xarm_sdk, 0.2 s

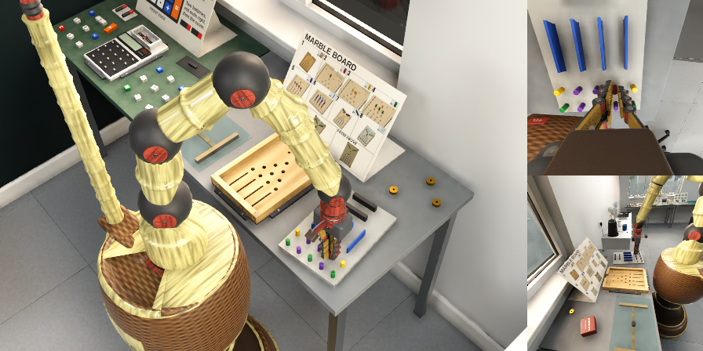R 341 -259 46, 0 0 -100, 5 -100 0, 9. Camera -386 -840 1499, 42 48 -77, 71 -70 -5
arm.set_servo_cartesian([341.5, -258.6, 46.1, 179.9, -0.2, 2.9])
arm.set_gripper_position(58)

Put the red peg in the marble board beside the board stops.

arm.set_servo_cartesian([343.4, -252.7, 65.1, 179.9, -0.2, 2.9])
arm.set_gripper_position(0)
